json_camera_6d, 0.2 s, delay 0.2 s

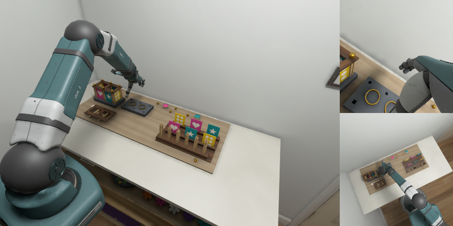R -210 -132 1094, -24 70 67, 44 -54 72, 96, tips 16 -23 117, 21 117 118, 4 117 118. Base. Camera 724, 4 -79 -62
{"arm": {"position": [-0.210, -0.132, 1.094], "rotation": [-0.865, -0.468, 0.179, 0.440, -0.539, 0.718], "gripper": 0.096, "thumb": [0.016, -0.023, 0.117], "index": [0.021, 0.117, 0.118], "middle": [0.004, 0.117, 0.118]}, "base": [0.000, 0.000, 0.000]}

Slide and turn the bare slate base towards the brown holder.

{"arm": {"position": [-0.211, -0.103, 1.116], "rotation": [-0.865, -0.469, 0.177, 0.439, -0.539, 0.718], "gripper": 0.096, "thumb": [0.016, -0.023, 0.117], "index": [0.022, 0.117, 0.118], "middle": [0.004, 0.117, 0.118]}, "base": [0.000, 0.000, 0.000]}
